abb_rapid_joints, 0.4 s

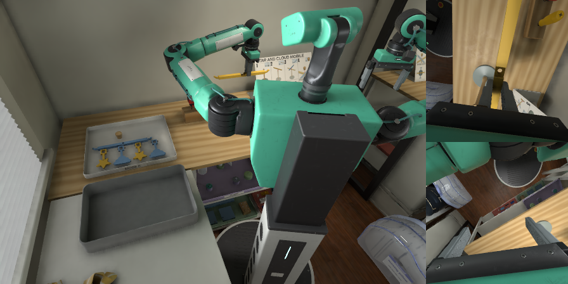R joints 131 71 -75 137 -39 113 -101, 260 -298 468, 0 0 -100, 0 100 0, 110. L joints 96 36 -80 99 96 -103 -3, 585 154 334, 1 1 -100, 92 39 1, 17. Torso joints 642. Base. Camera -594 240 890, 75 5 -66, 9 -100 2
T_ROB_R: MoveAbsJ [130.6,71.3,-75.1,137.2,-38.9,112.9,-101.4], vmax, fine, tool0;
T_ROB_R: g_MoveTo 110.0;
T_ROB_L: MoveAbsJ [96.2,35.8,-80.1,98.6,96.2,-102.7,-3.4], vmax, fine, tool0;
T_ROB_L: g_MoveTo 16.9;
Set_torso [641.5];
Set_base [0.0,0.0,0.0];

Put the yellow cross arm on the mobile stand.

T_ROB_R: MoveAbsJ [130.5,71.5,-75.2,137.4,-38.9,112.7,-101.4], vmax, fine, tool0;
T_ROB_L: MoveAbsJ [96.4,20.5,-81.5,88.4,94.7,-101.0,2.3], vmax, fine, tool0;
T_ROB_L: g_MoveTo 0.5;
Set_torso [642.8];
Set_base [0.1,0.1,0.0];
